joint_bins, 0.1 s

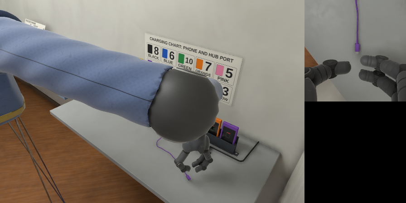R joints 78 72 -105 99 -72 -8 142, 589 -613 924, -10 -6 -99, 90 -42 -7, 15, tips 0 -19 158, 15 18 160, -15 18 160. Torso joints 912. Base. Camera 35 -951 1661, 58 61 -54, 72 -69 1

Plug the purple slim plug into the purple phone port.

127 126 128 127 129 128 125 26 128 128 128 128 128 128 128 128 128 128 128 128 128
